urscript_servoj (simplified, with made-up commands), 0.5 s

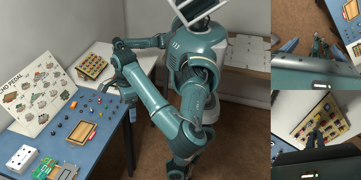R joints 29 41 -30 98 -130 103 73, 447 -297 905, -1 1 -100, -70 -71 0, 10. L joints 126 83 -94 128 -66 112 -105, 292 337 1206, 0 0 -100, 43 -90 0, 110. Torso joints 488. Base. Camera 166 948 1817, 12 -75 -65, -99 -12 -4
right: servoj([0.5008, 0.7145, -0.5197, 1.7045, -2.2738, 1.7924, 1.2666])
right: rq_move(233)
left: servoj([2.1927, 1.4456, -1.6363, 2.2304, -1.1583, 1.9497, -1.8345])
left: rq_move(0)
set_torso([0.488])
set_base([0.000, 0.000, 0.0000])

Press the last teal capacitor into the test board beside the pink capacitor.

right: servoj([0.4924, 0.7046, -0.5412, 1.6690, -2.2992, 1.7519, 1.2447])
right: rq_move(255)
set_base([0.000, 0.000, -0.0002])
